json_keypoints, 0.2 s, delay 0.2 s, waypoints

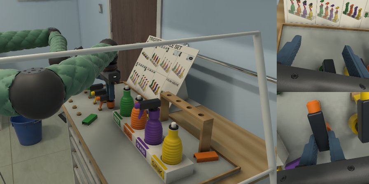R 751 49 65, 0 0 -100, -35 94 0, 21. L 710 215 111, 91 11 -41, 12 -99 1, 78. Base. Camera 751 -969 498, 11 92 -38, 99 -12 0
{"right": {"points": [751.2, 48.6, 185.1, 758.2, 29.4, 65.1, 744.1, 67.7, 65.1]}, "left": {"points": [600.9, 201.9, 159.9, 715.7, 166.1, 111.4, 703.8, 263.7, 110.8]}, "base": [0.0, 0.0, 0.000]}

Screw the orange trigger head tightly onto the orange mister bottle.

{"right": {"points": [751.1, 49.0, 213.1, 754.6, 39.1, 93.2, 747.8, 57.9, 93.1]}, "left": {"points": [601.2, 201.3, 160.1, 716.0, 165.6, 111.6, 704.0, 263.2, 111.2]}, "base": [0.1, -0.1, 0.000]}
